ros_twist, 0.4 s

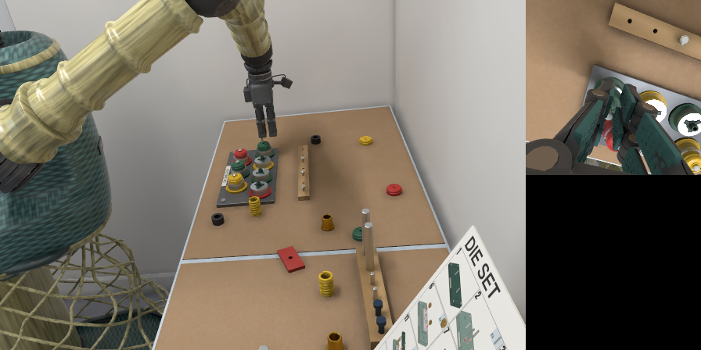R 634 99 90, 0 0 -100, -21 -98 0, 11. Base. Camera 448 -1187 676, 10 87 -49, 97 -19 -13

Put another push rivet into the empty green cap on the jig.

twist: {linear: {x: 0.004, y: 0.003, z: -0.012}, angular: {x: 0.00, y: 0.00, z: 0.00}}
gripper: {position: 0.000}
cmd_vel: {linear: {x: 0.000, y: 0.000}, angular: {z: 0.000}}
